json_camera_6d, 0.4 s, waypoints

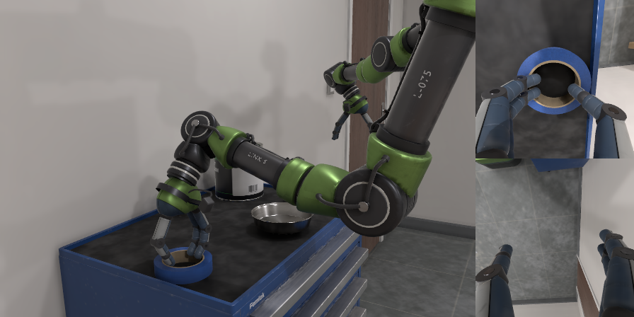R 429 -80 1577, 3 98 20, -84 -9 54, 126, tips 0 -75 146, 12 74 147, -12 74 147. L -107 186 830, 4 98 20, -71 17 -68, 41, tips 0 29 145, 12 -29 146, -12 -29 146. Camera 382, -3 -98 -20
{"right": {"position": [0.429, -0.080, 1.577], "rotation": [-0.546, 0.185, -0.817, -0.837, -0.085, 0.540], "gripper": 0.126, "thumb": [0.000, -0.075, 0.146], "index": [0.012, 0.074, 0.147], "middle": [-0.012, 0.074, 0.147]}, "left": {"position": [-0.107, 0.186, 0.830], "rotation": [0.703, 0.118, -0.701, -0.710, 0.166, -0.684], "gripper": 0.041, "thumb": [0.000, 0.029, 0.145], "index": [0.012, -0.029, 0.146], "middle": [-0.012, -0.029, 0.146]}}

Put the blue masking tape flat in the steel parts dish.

{"right": {"position": [0.428, -0.080, 1.578], "rotation": [-0.546, 0.186, -0.817, -0.837, -0.086, 0.540], "gripper": 0.126, "thumb": [0.000, -0.075, 0.146], "index": [0.012, 0.074, 0.147], "middle": [-0.012, 0.074, 0.147]}, "left": {"position": [-0.080, 0.144, 0.850], "rotation": [0.594, 0.143, -0.792, -0.804, 0.141, -0.577], "gripper": 0.060, "thumb": [0.000, 0.040, 0.146], "index": [0.012, -0.035, 0.147], "middle": [-0.012, -0.038, 0.147]}}
